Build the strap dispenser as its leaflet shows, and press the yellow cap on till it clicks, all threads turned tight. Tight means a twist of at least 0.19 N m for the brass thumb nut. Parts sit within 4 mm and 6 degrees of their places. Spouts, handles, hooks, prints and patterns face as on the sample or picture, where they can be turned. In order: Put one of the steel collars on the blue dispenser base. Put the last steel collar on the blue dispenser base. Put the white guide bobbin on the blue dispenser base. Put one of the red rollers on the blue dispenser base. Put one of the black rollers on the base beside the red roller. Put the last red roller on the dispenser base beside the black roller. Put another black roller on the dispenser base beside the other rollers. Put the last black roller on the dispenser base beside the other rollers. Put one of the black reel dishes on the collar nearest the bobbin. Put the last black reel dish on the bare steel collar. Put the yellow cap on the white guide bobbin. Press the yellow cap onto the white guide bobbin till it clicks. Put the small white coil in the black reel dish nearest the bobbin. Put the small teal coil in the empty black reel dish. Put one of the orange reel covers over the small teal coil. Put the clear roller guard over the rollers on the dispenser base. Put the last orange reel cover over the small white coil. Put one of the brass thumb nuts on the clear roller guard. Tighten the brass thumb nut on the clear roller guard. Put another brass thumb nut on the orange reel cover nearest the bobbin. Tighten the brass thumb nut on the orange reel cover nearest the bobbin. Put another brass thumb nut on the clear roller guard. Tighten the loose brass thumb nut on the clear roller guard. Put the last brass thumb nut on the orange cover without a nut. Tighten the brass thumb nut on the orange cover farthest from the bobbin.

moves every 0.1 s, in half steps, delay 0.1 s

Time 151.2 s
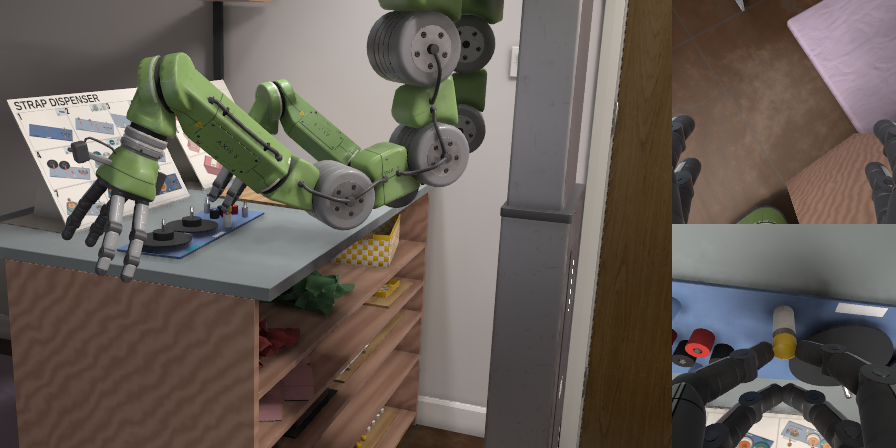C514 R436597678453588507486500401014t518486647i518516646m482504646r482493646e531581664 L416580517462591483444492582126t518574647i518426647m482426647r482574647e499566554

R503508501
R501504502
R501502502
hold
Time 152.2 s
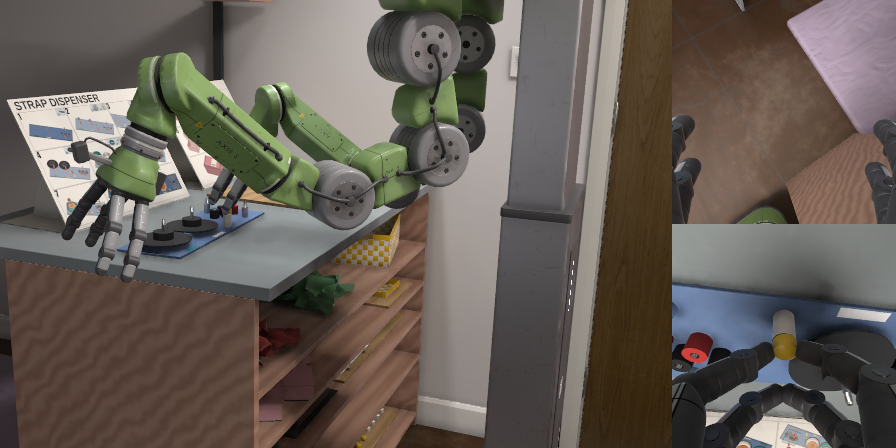C514 R436599678454588506486500401013t518487646i518516646m482504646r482493646e531582664 L416580517462591483444492582126t518574647i518426647m482426647r482574647e499566554

R503498501i500501500m500501500r500499500
Rt500498500i500502500m500502500r500498500
R502500499t500498500i500502500m500502499r500498499
Rt500497500i500503500m500502500r500497500
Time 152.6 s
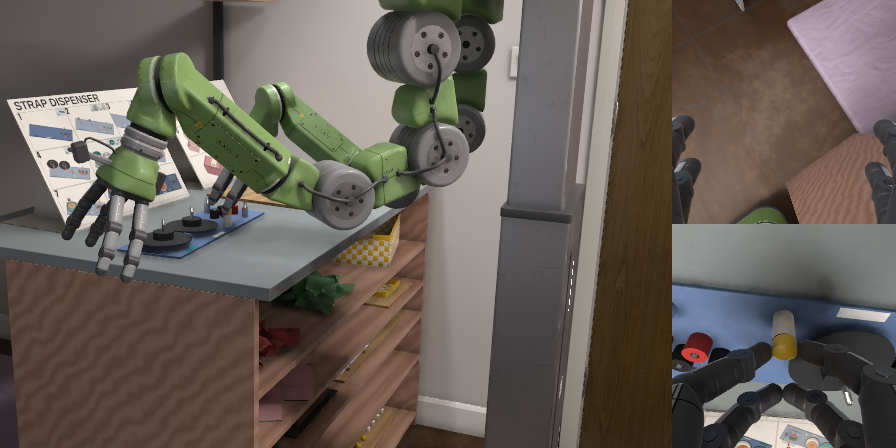C514 R436599678454588506486500401018t518484647i518518646m482506647r482491646e531582664 L416580517462591483444492582126t518574647i518426647m482426647r482574647e499566554

Rt500492500i500508500m500512500r500488500
Rm500515500r500488500
Rt500497500i500504500m500513500r500490500
Ri500499500
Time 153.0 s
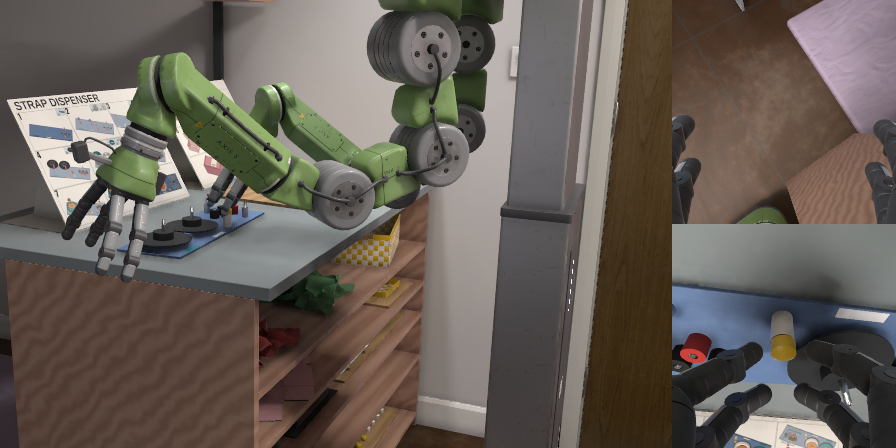C514 R436599678454588506486500401032t518477647i518525646m482519647r482479646e531582664 L416580517462591483444492582126t518574647i518426647m482426647r482574647e499566554

R503494501
R503488501
R503484501
R503482501
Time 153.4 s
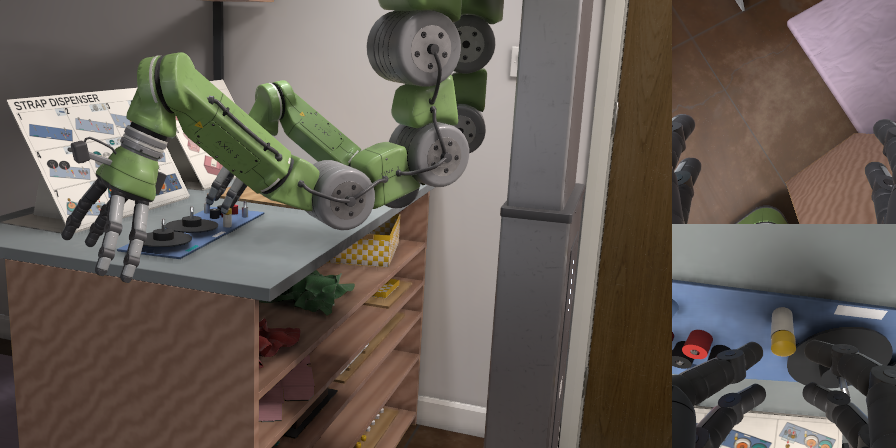C514 R436597678453588507486500401030t518477647i518523646m482522647r482477646e530581664 L416580517462591483444492582126t518574647i518426647m482426647r482574647e499566554

R503484501t500505500i500496500m500495500r500505500
R501488502
R501492502t500505500i500496500m500495500r500505500
Rt500505500i500496500m500495500r500505500
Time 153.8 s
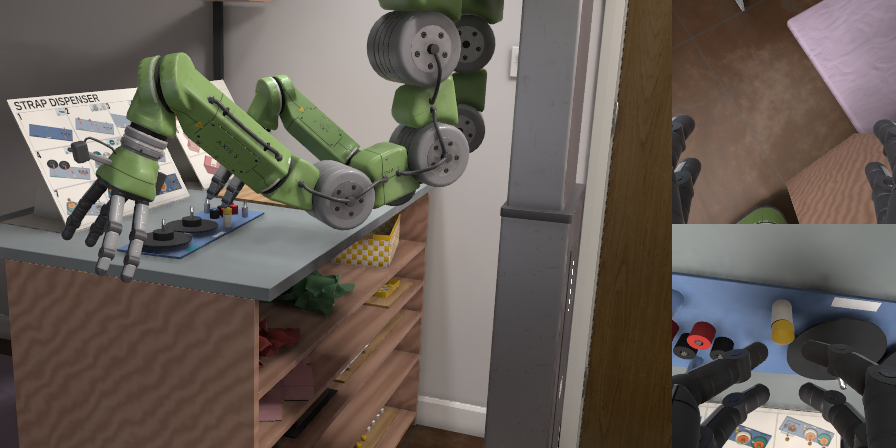C514 R436594678453588506486500401021t518482647i518519646m482518647r482482647e529580664 L416580517462591483444492582126t518574647i518426647m482426647r482574647e499566554

Rt500505500i500496500m500495500r500505500
Rt500505500i500496500m500495500r500505500
Rt500505500i500496500m500495500r500505500
Rt500505500i500496500m500495500r500505500
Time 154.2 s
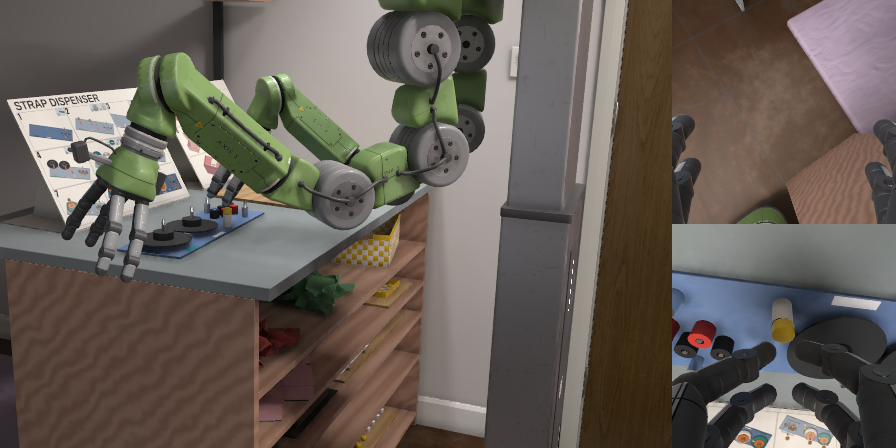C514 R436594678453588506486500401010t518489647i518515646m482512647r482487647e529580664 L416580517462591483444492582126t518574647i518426647m482426647r482574647e499566554

Rt501505500i500496500m500494500r500505500
Rt501505500i500496500m500494500r500505500
R503502501t500504500i500496500m500495500r500505500
R503504501i500496500r500504500
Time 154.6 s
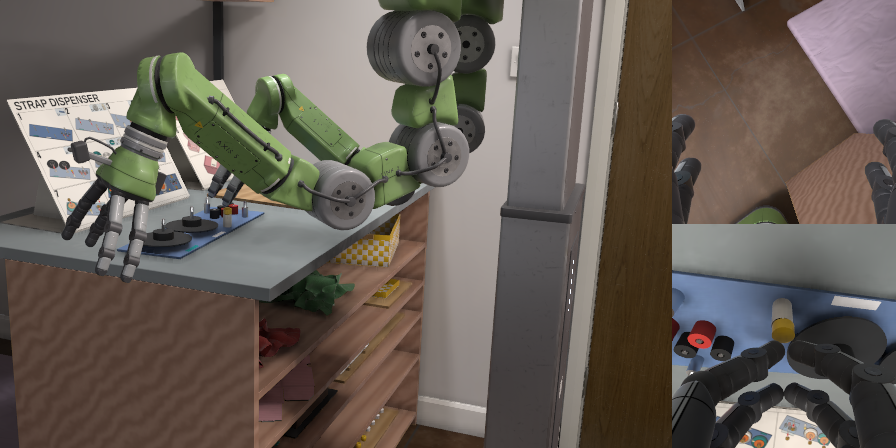C514 R436594678453588506486500401000t519495647i518510646m482507647r482492647e529580664 L416580517462591483444492582126t518574647i518426647m482426647r482574647e499566554

R503506501i500495500
R504508502i500495500
R504508502t500502499i500498499m500495498r500504498
R503512501t500507497i500491496m500488495r500511495
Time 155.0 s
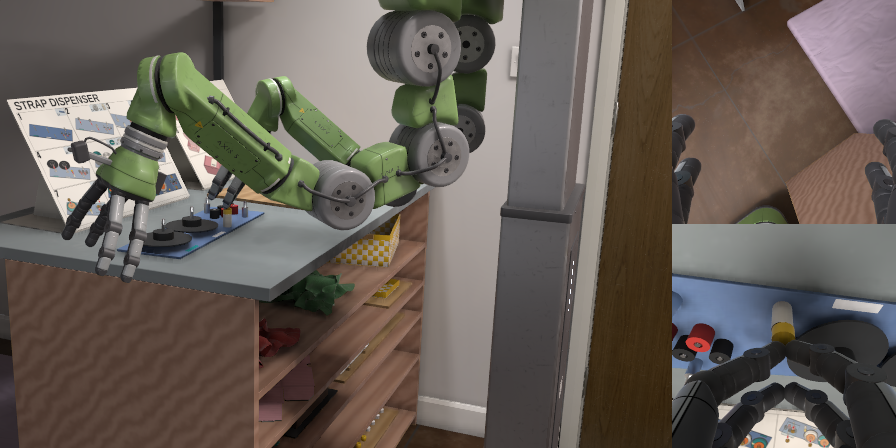C514 R436596678453588507486500401000t518495647i518509647m482506648r482493647e530581664 L416580517462591483444492582126t518574647i518426647m482426647r482574647e499566554

R503514501
R503516501
Rm500490495
hold
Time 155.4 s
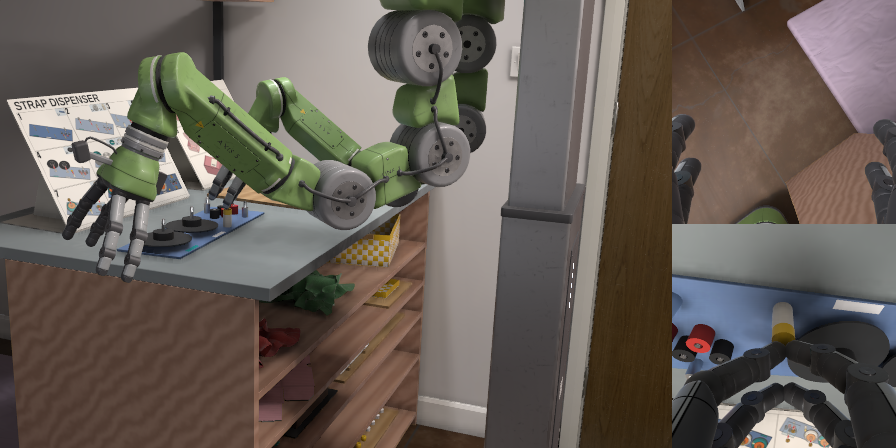C514 R436596678453588507486500401000t518495647i518509647m482505647r482494647e530581664 L416580517461591483444492582126t518574647i518426647m482426647r482574647e499566554

hold
R505500504499502498500
R508484512499504498500t501506498i500492497m500491496r500509496
R519470538501510497500t501490502i500507501m500506501r500494501
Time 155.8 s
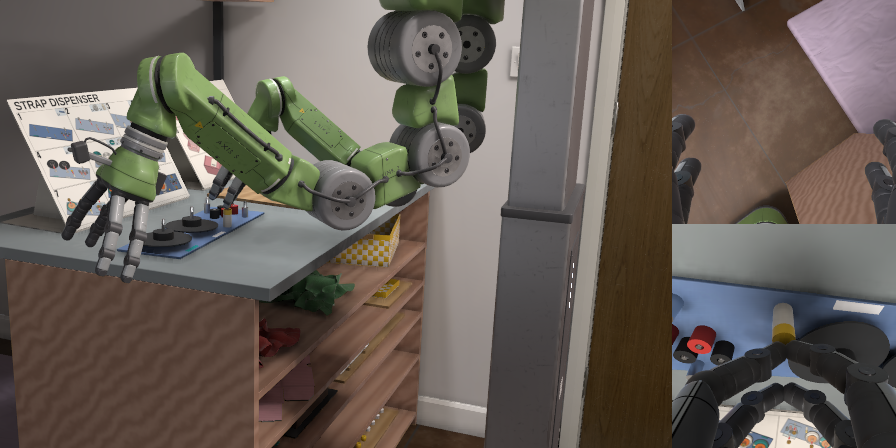C514 R436595679454589507485500401000t518496647i518508647m482505647r482494647e530580664 L416580517462591483444492582126t518574647i518426647m482426647r482574647e498566554

R535466563498518494500t500464505i500535504m500536504r500465504
R546482580497524492500t500449502i500553501m500556500r500445500
R549496588498526489500t500454497i500547498m500550497r500451497
R548502590498526489500t500473495r500471495
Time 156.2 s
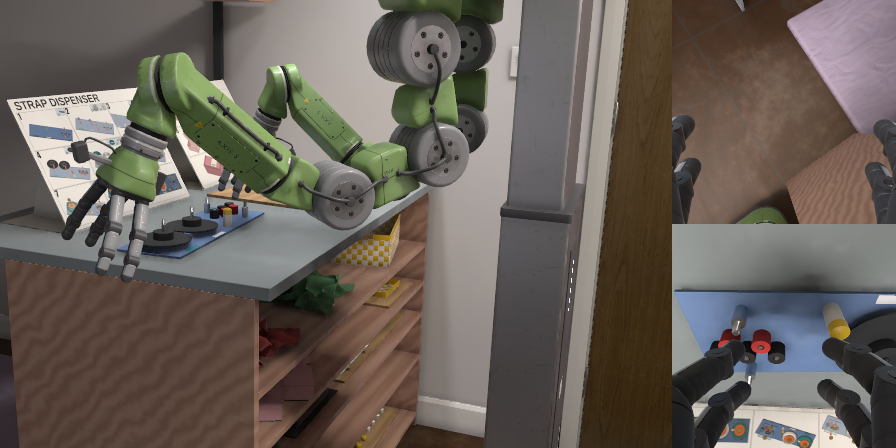C514 R445590695461591513469500405090t518447650i518553650m482552650r482447650e530578669 L416580517462591483444492582126t518574647i518426647m482426647r482574647e499566554

R547504593498528489500i500511497m500512497
R549504592496528490500t500496499
R548504590496526490500
R550502589496526490500
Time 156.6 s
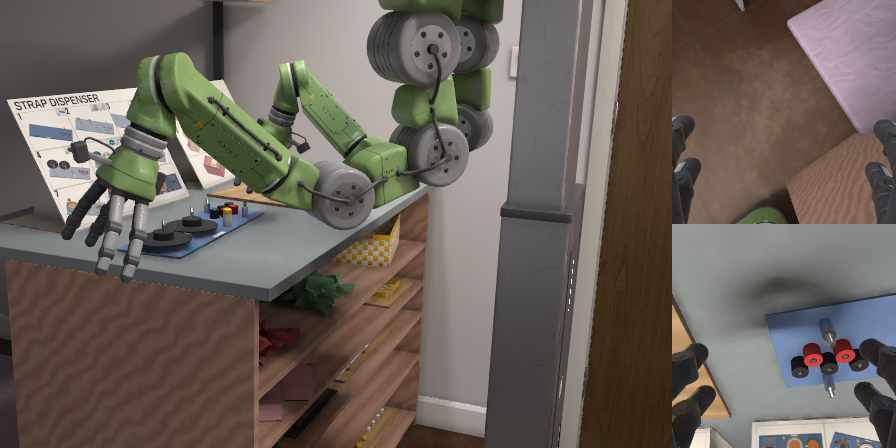C514 R456592715470594517450500413112t518436647i518564647m482564647r482436646e531576675 L416580517462591483444492582126t518574647i518426647m482426647r482574647e499566554

R552502590496528490500
R553502587495528492500
R555504586495528492500
R558504584495526492500
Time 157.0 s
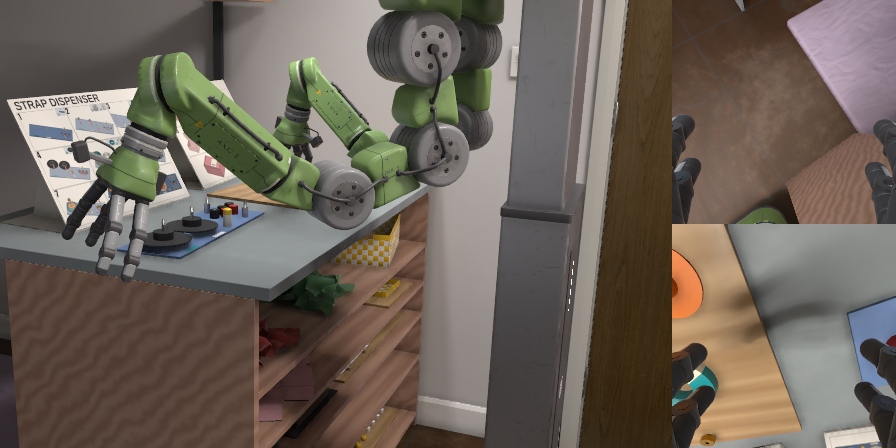C514 R468593734480596517433500426113t518436647i518564647m482564647r482436646e532573683 L416580517462591483444492582126t518574647i518426647m482426647r482574647e499566554

R563502583495526492500
R564502582493528493500
R565504580493528493500
R568502577493528493500
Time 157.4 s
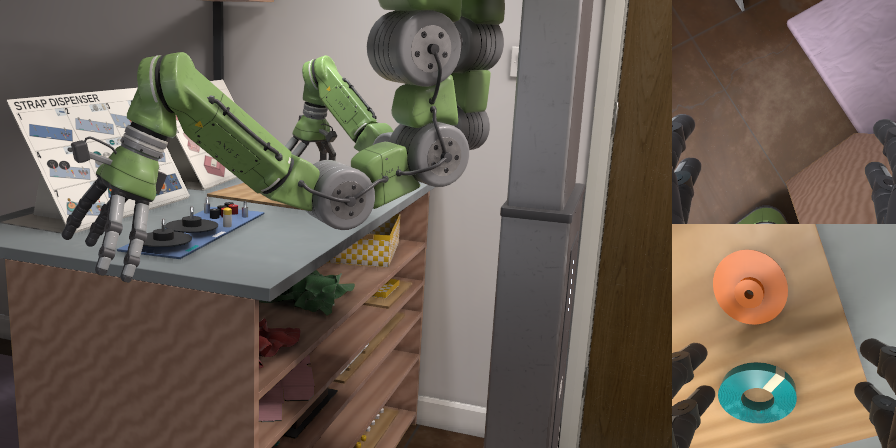C514 R483594752489598515419500441113t518436647i518564647m482564647r482436646e534569692 L416580517462591483444492582126t518574647i518426647m482426647r482574647e499566554

R570502576491528494500
R569502575492526495500
R571504574492526495500
R572502573492526495500
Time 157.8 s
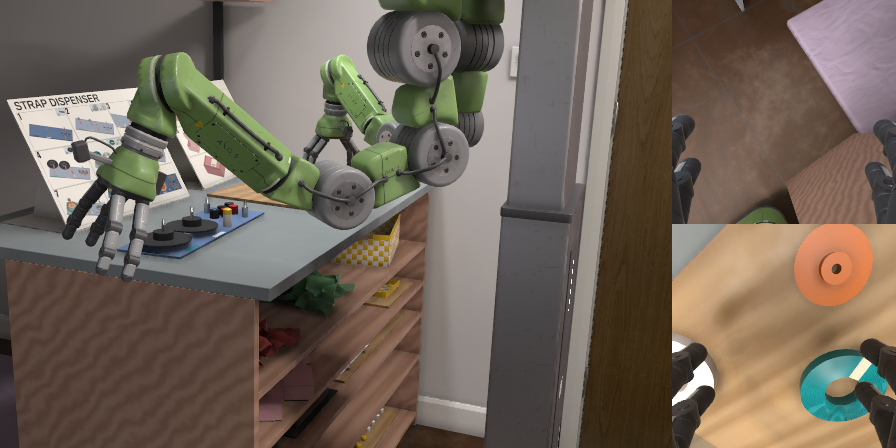C514 R498595769495599509409499459113t518436647i518564647m482564647r482436646e537564703 L416580517462591483444492582126t518574647i518426647m482426647r482574647e499566554

R572502573492528495500
R568502570492526495500
R565504565492524495500
R553508554493520497500
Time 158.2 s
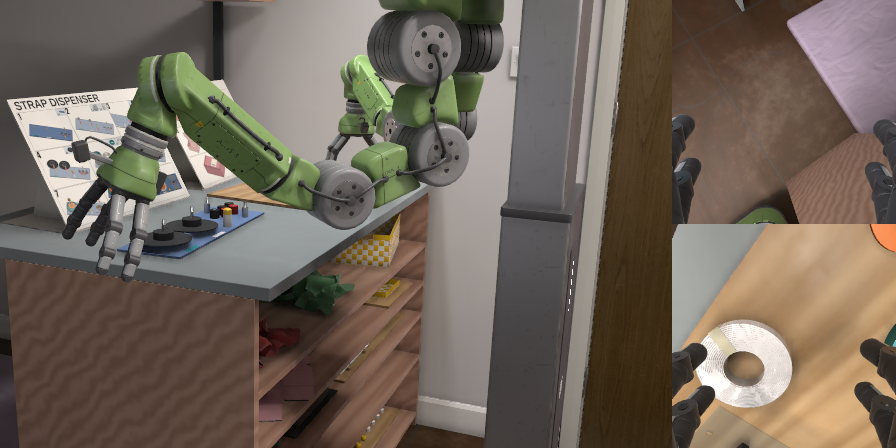C514 R514596784500600502403500477113t518436647i518564647m482564647r482436646e540559715 L416580517462591483444492582126t518574647i518426647m482426647r482574647e499566554

R539512539497514499500
R522518519500508500500
R508520505
hold
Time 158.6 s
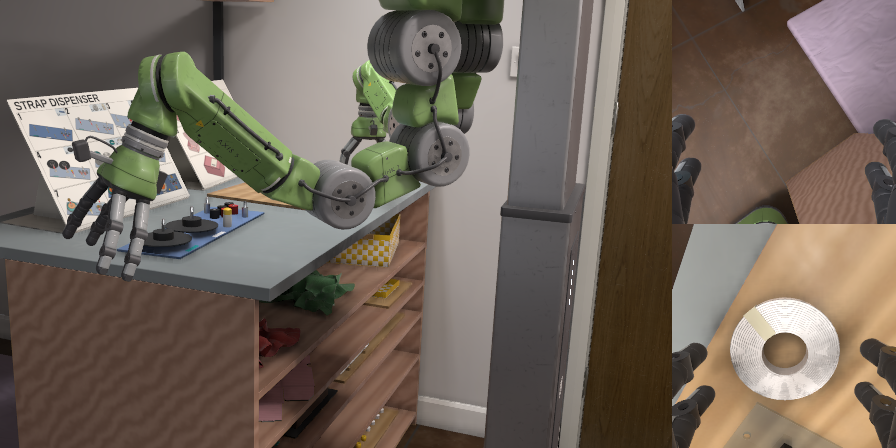C514 R519600789500600500401500484113t518436647i518564647m482564647r482436646e542559719 L416580517462591483444492582126t518574647i518426647m482426647r482574647e499566554

R501500497
hold
hold
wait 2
R501498497
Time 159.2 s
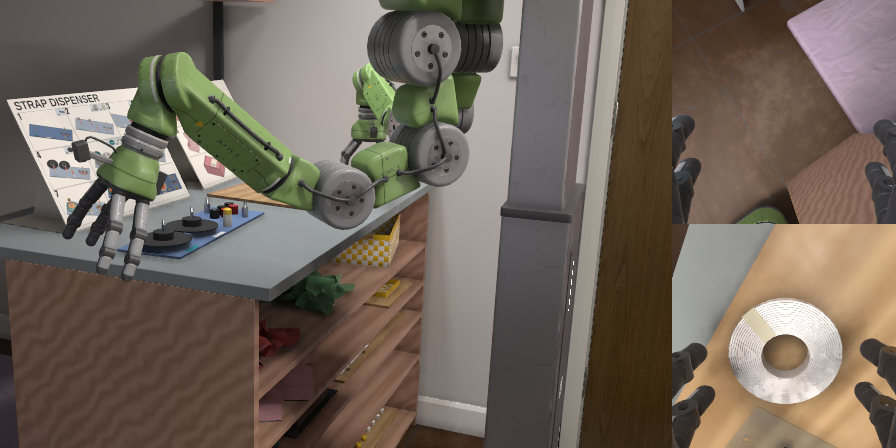C514 R519600789500600500401500484113t518436647i518564647m482564647r482436646e542559719 L416580517462591483444492582126t518574647i518426647m482426647r482574647e499566554

R500498496
hold
hold
hold
R502508496
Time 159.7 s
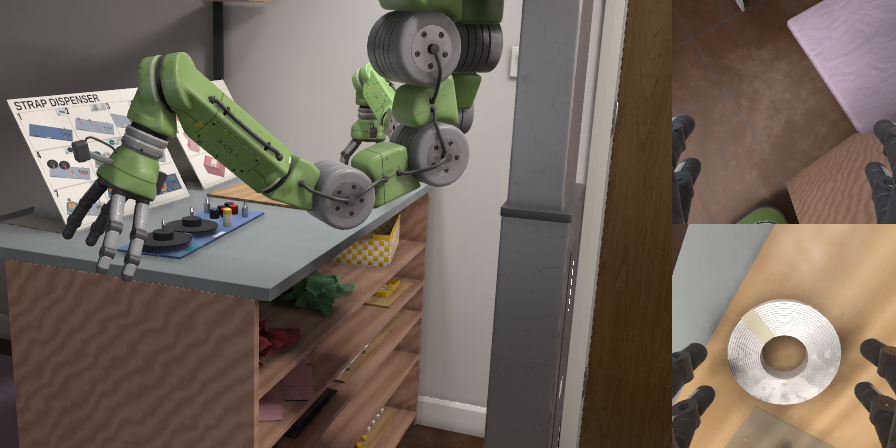C514 R519600789500600500401500484113t518436647i518564647m482564647r482436646e542559719 L416580517462591483444492582126t518574647i518426647m482426647r482574647e499566554

R502518496
R502524499
R502524499t500504500i500497500m500498500r500503500
R502522499t500510500i500492500m500492500r500509500
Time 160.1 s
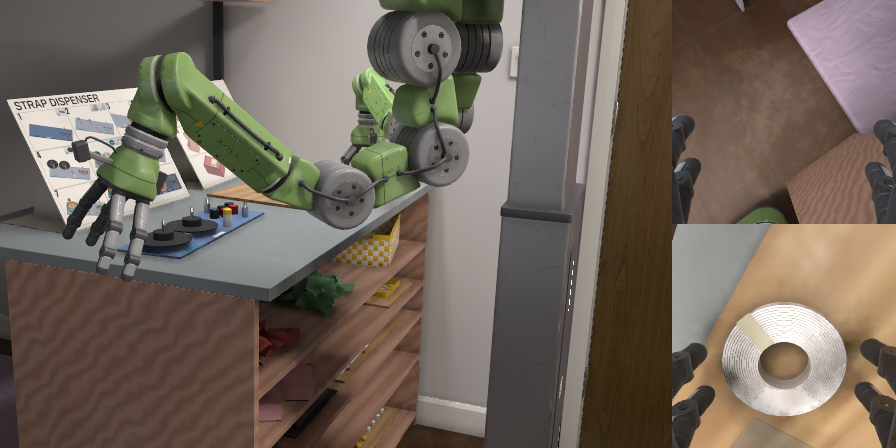C514 R519605789500600500401500484111t518436647i518564647m482564647r482437646e542562718 L416580517462591483444492582126t518574647i518426647m482426647r482574647e499566554

R501516497t500508500i500496500m500496500r500503500
Rt500504500i500493501m500493501r500507501
R502500499t500496500i500498500m500498500r500503500
R502498499t500499500i500496500m500496500r500505500
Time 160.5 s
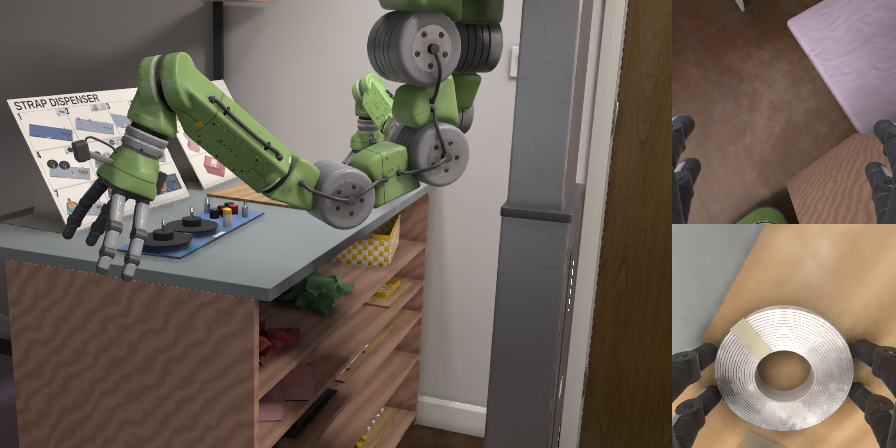C514 R519608789500600500401500484097t518443647i518556647m482557647r482444647e542563717 L416580517462591483444492582126t518574647i518426647m482426647r482574647e499566554

Rt500506500i500492500m500492500r500508500
Rt500512500i500491500m500490500r500505500
Rt500501500i500496500m500497500r500505500
Rt500506501i500487501m500488501r500515501
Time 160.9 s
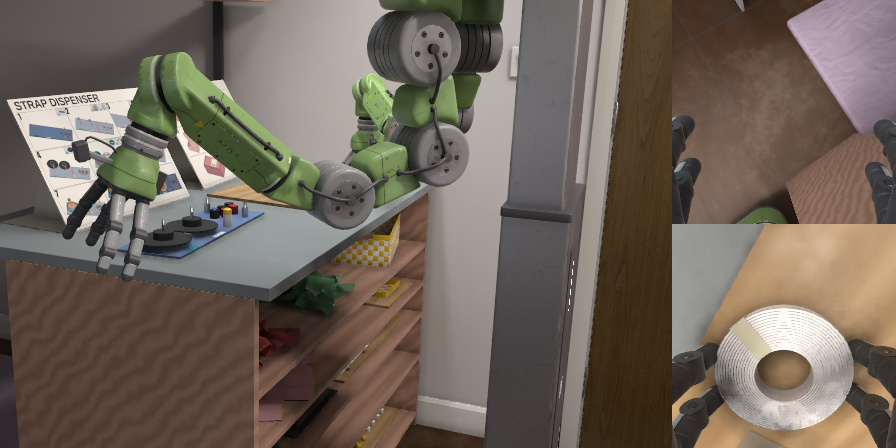C514 R519608789500600500401500484090t518446647i518553647m482553647r482447647e542563717 L416580517462591483444492582126t518574647i518426647m482426647r482574647e499566554

Rt500513501i500477500m500478500r500525500
Rt500516500i500475499m500475499r500527499
Rr500527499
hold
Rt500514500i500475499
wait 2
R498480494500498500500
R491464487500494500500
R475460464500484500500
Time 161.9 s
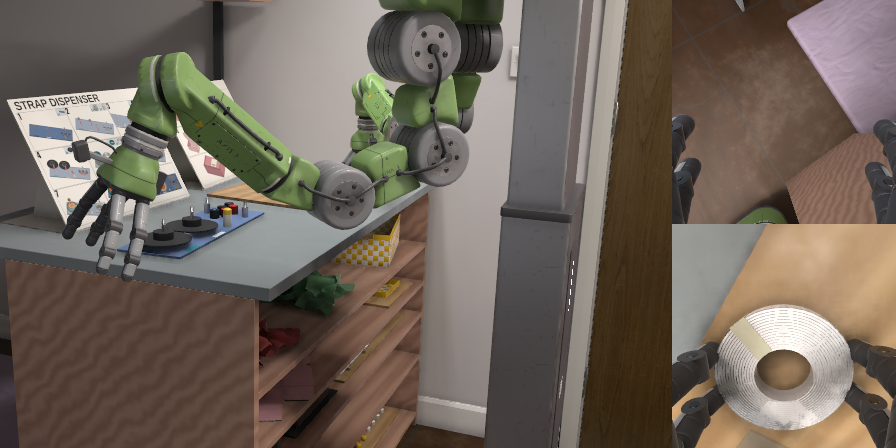C514 R518605788500600500401500483089t519448647i518552647m482552647r482447647e542562717 L416580517462591483444492582126t518574647i518426647m482426647r482574647e499566554

R459464439500474500500
R448474426500466500500
R443486422498464501500
R442492421498464501500
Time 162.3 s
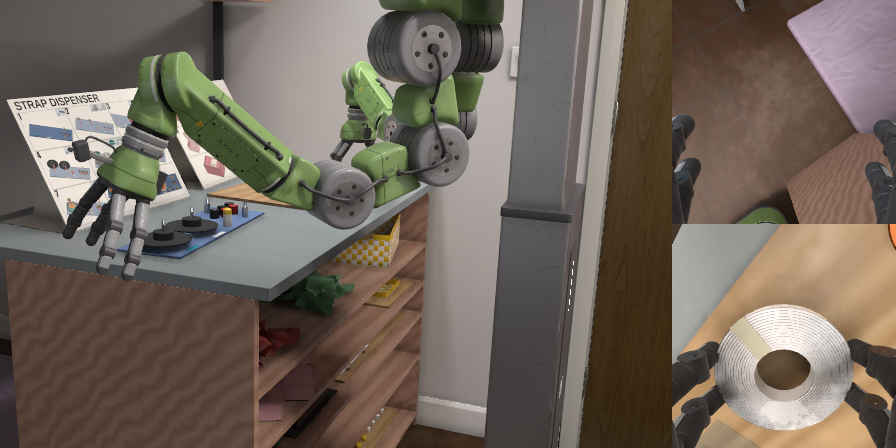C514 R509599776500600501407500463089t519448647i518552647m482552647r482447647e539562708 L416580517462591483444492582126t518574647i518426647m482426647r482574647e499566554

R442492421498462501500
R442492421497462499500
R443490422499464498500
R442490421500464500500
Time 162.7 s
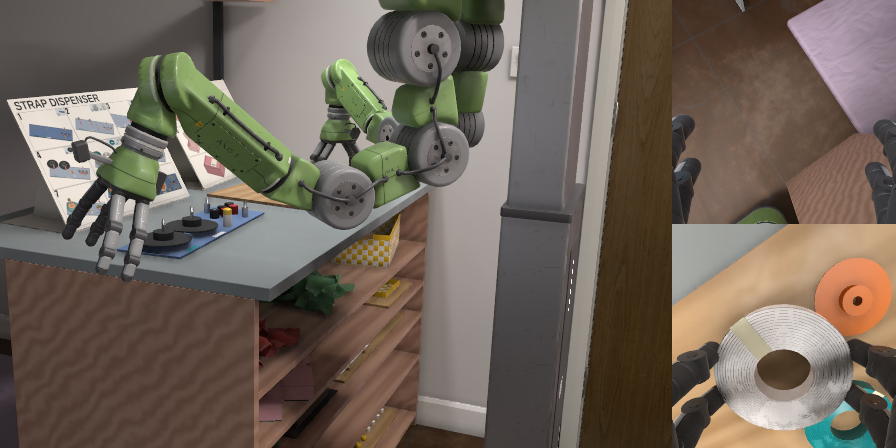C514 R495597759500600500421500439089t519448647i518552647m482552647r482447647e535562697 L416580517462591483444492582126t518574647i518426647m482426647r482574647e499566554

R443492422498464501500
R443492422498464501500
R443492422498464501500
R446492423498464501500
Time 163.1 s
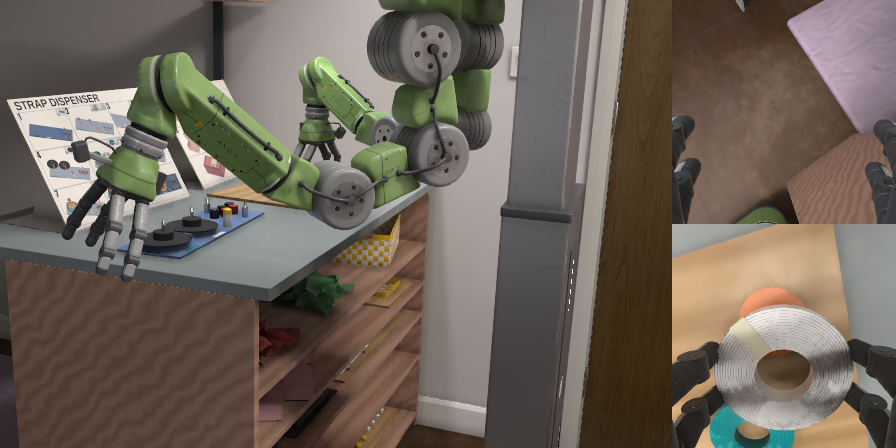C514 R482596742500600501441500419089t519448647i518552647m482552647r482447647e532561689 L416580517462591483444492582126t518574647i518426647m482426647r482574647e499566554

R446492423497464499500
R444492424499464498500
R442490423500464500500
R443490422499464503500
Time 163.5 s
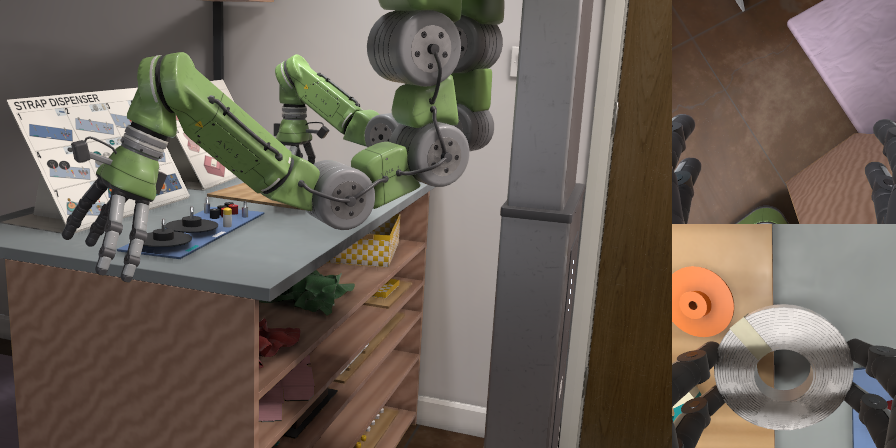C514 R469594725501600500465500406089t519448647i518552647m482552647r482447647e527559683 L416580517462591483444492582126t518574647i518426647m482426647r482574647e499566554

R444490424498464501500
R447490425498464501500
R444490424498464501500
R444492424498464501500
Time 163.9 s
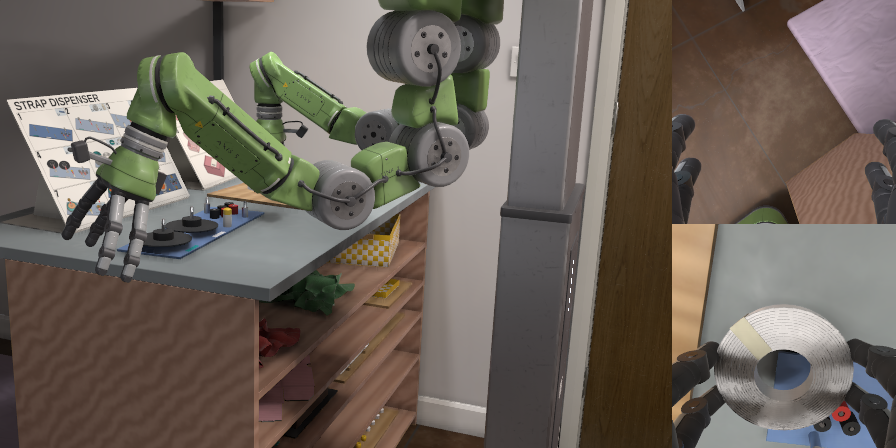C514 R456592708500600500493500400089t519448647i518552647m482552647r482447647e520556677 L416580517462591483444492582126t518574647i518426647m482426647r482574647e499566554

R444492424498464501500
R444490424499464503500
R446490423499464503500
R446490423498464501500
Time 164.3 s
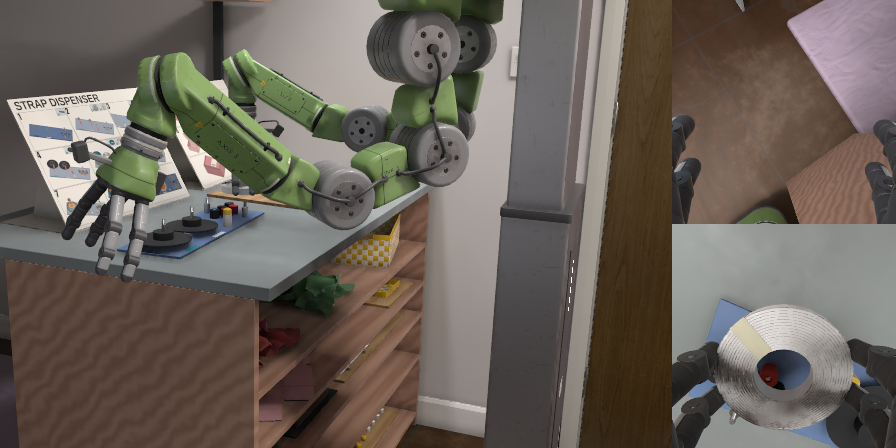C514 R442591691500600500521500402089t519448647i518552647m482552647r482447647e511554672 L416580517462591483444492582126t518574647i518426647m482426647r482574647e499566554

R444490424498464501500
R446490426499464503500
R447492427499464503500
R452500431499468503500
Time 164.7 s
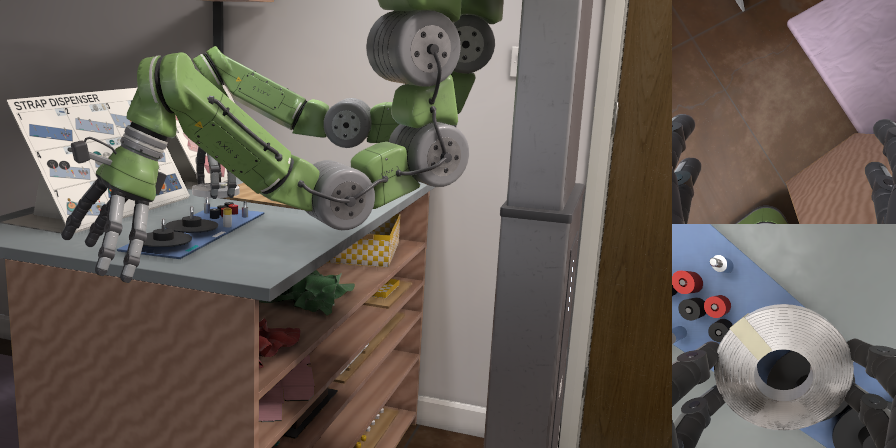C514 R430589675501600499547499412089t519448647i518552647m482552647r482447647e501550665 L416580517462591483444492582126t518574647i518426647m482426647r482574647e499566554

R459510443499474503500
R477528467498484501500
R494542490498494501500
R504542502
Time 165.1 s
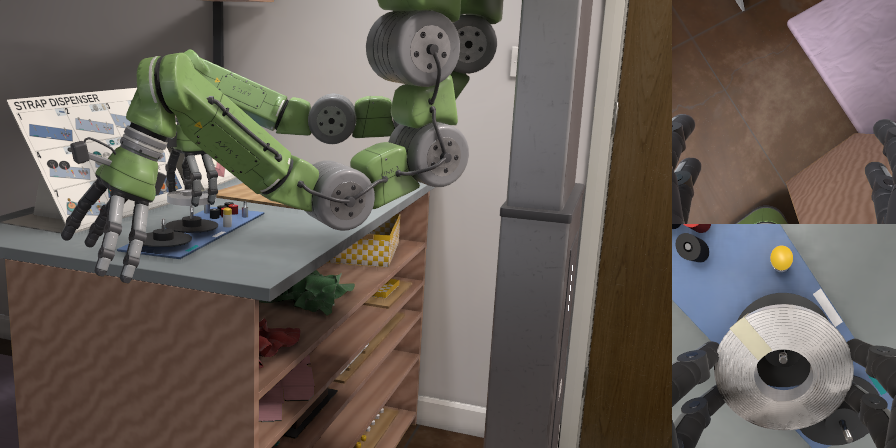C514 R421594664501600499561499421089t519448647i518552647m482552647r482447647e496551662 L416580516462591483444492582126t518574647i518426647m482426647r482574647e499566554

R505528504
R504514502t499514500i501475499m501476499r501527498
Ri501475499m501476499r501527498
Ri501475499m501476499r501527498
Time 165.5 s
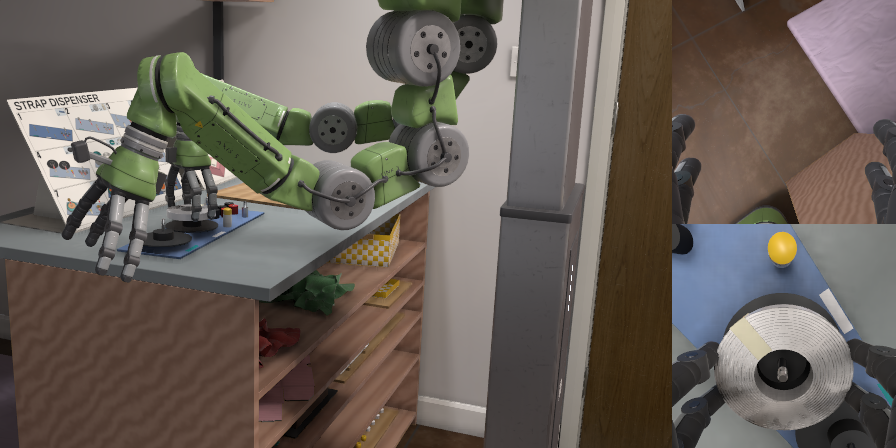C514 R422599664500600499561499421089t519447647i518552647m482552647r482447647e497553662 L416580517462591483444492582126t518574647i518426647m482426647r482574647e499566554

Ri501475499m501476499r501527499
Ri501475499m501476499r501526499
Ri501475499m501476499r501526498
R505498504i501475499m501476499r501527498
R503498505i501475499m501476499r501527499
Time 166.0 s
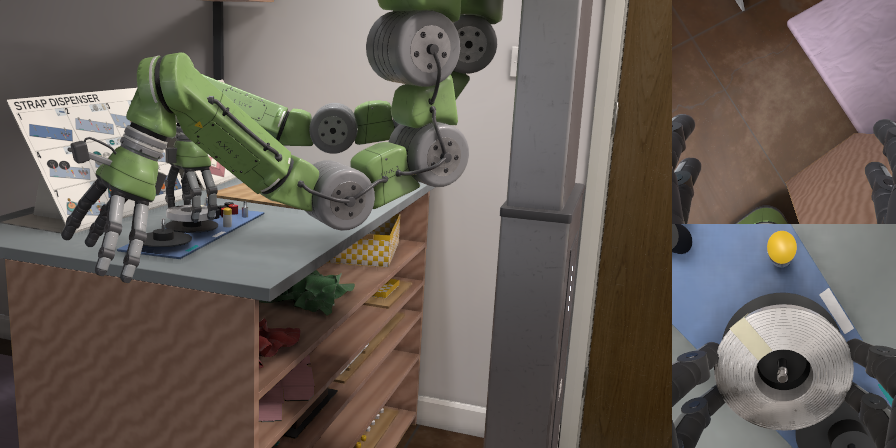C514 R422599664500600499561499421089t518447647i518552647m482552647r482447647e497553662 L416580517462591483444492582126t518574647i518426647m482426647r482574647e499566554

Ri501475499m501476499r501526499
Ri501475499m501476499r501526499e509454499
Ri501475499m501476499r501527498
Ri501475499m501476499r501527498
R506500501i501475499m501476499r501526499
R506502501i501475499m501476499r501526499
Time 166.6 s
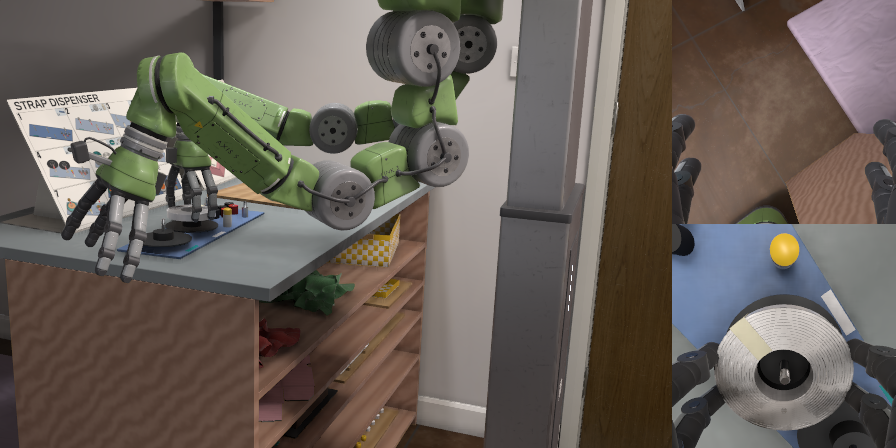C514 R422599665500600499561499421089t518447647i518553647m482552647r482447647e497554662 L416580517462591483444492582126t518574647i518426647m482426647r482574647e499566554

R503504501i501475499m501476499r501526499
R503504501i501475499m501476499r501527498
R503504501i501475499m501476499r501527498
R503506501i501475499m501476499r501526499
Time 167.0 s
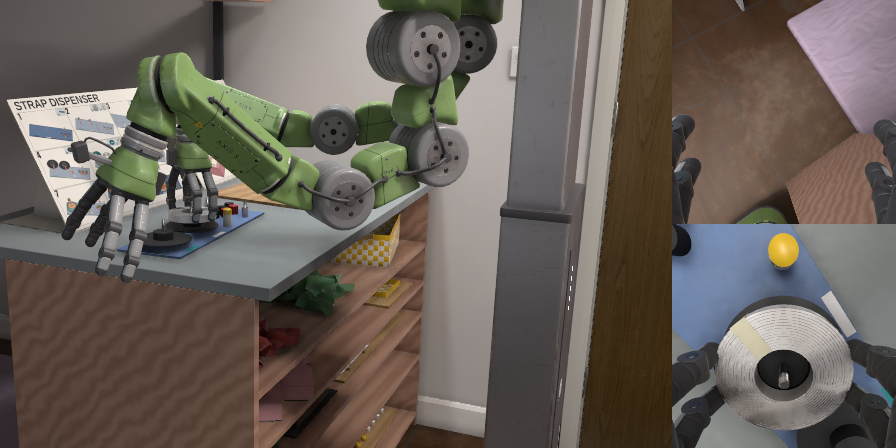C514 R422601665500600499561499421089t518447647i518553647m482552647r482447647e497554662 L416580517462591483444492582126t518574647i518426647m482426647r482574647e499566554

R503508501i501475499m501476499r501526499
R503508501i501475499m501476499r501526499
R503508501i501475499m501476499r501527498
R503508501i501475499m501476499r501527498
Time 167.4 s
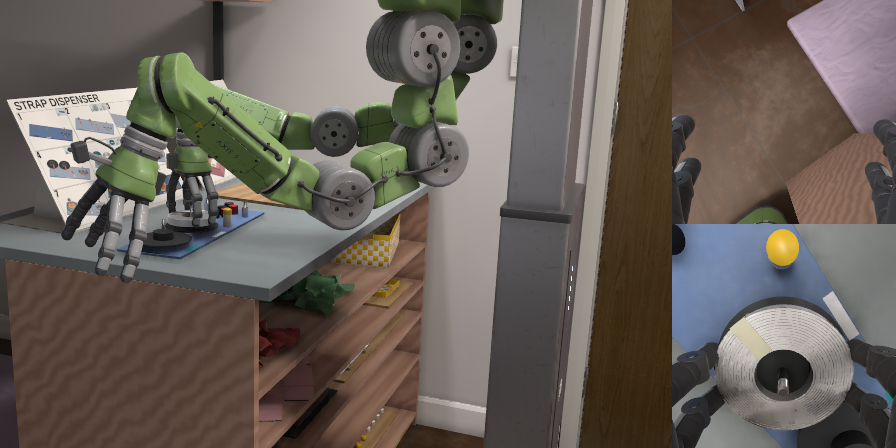C514 R422603665500600499561499421089t518447647i518552647m482552647r482447647e498555662 L416580517462591483444492582126t518574647i518426647m482426647r482574647e499566554

R504508502t500508500i501486500m501486500r501515500
R504504502t500501500i500499500m500499500r500501500
Rt500499500i500501500m500501500r500499500
R503500501t500499500i500501500m500501500r500499500
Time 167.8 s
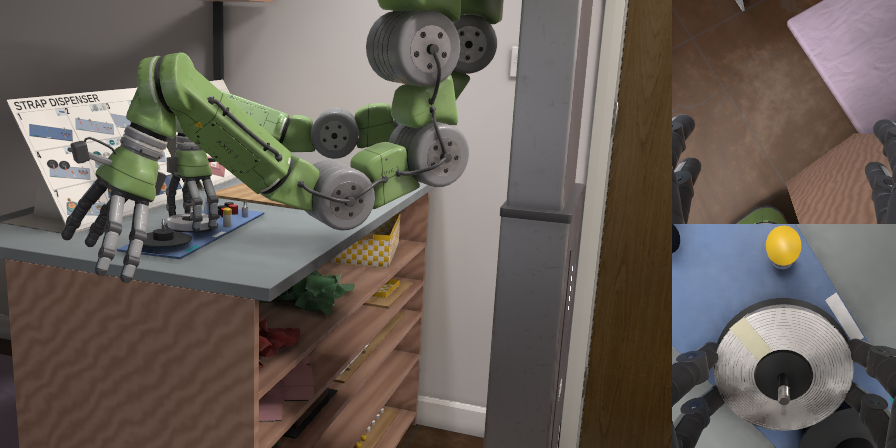C514 R422604665500600499561499421091t519446647i518554647m482553647r482446647e498556662 L416580517462591483444492582126t518574647i518426647m482426647r482574647e499566554

Rt500498500i500502500m500502500r500498500
Rt500498500i500502500m500502500r500498500
Rt500492500i500508500m500508500r500493500
Rt500493500i500506500m500506500r500494500
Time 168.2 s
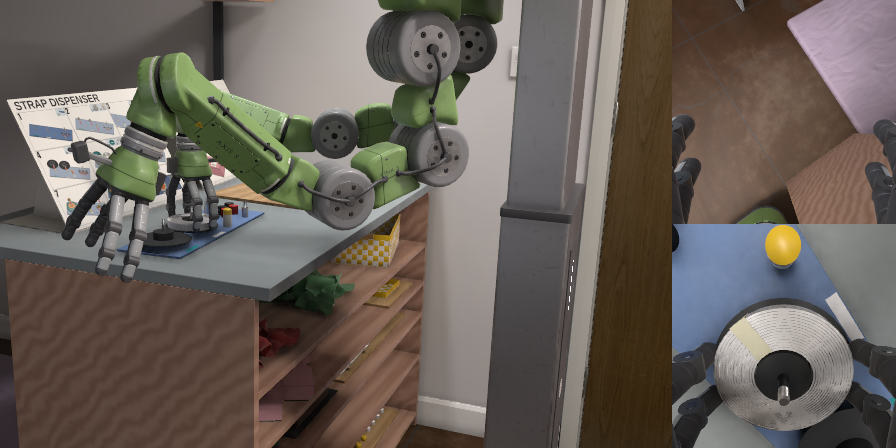C514 R422605665500600499561499421096t519444647i518556647m482556647r482444647e498556662 L416580517462591483444492582126t518574647i518426647m482426647r482574647e499566554

Rt500496500
hold
R504490502m500501500
R502474503
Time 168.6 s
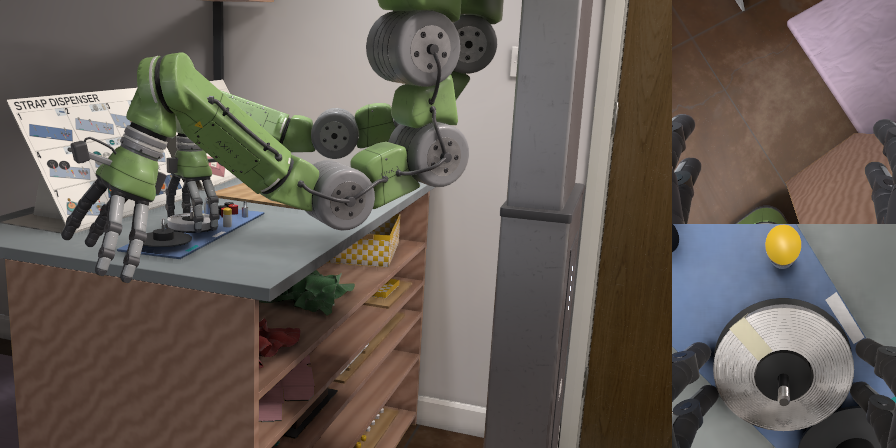C514 R422604665500600499561499421107t519438647i518561647m482561647r482439647e498556662 L416580517462591483444492582126t518574647i518426647m482426647r482574647e499566554

R509460513500508500500t500498500i500503500m500503500r500497500
R517454534500520500500
R525464550500530500500
R529482560502534499500
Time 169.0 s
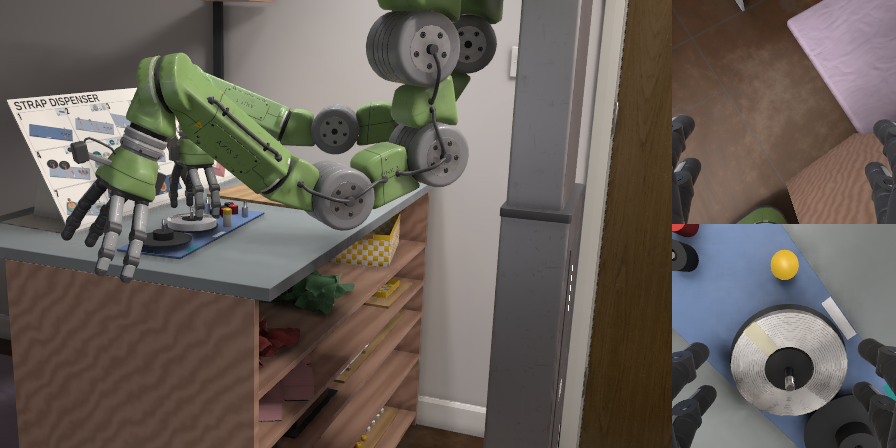C514 R424596670500600499552499415111t519436647i518564647m482564647r482436647e499554665 L416580517462591483444492582126t518574647i518426647m482426647r482574647e499566554

R529494560502534499500
R527498561500534500500
R527500561500536500500
R529500560501536497500e516498525 Le498502501
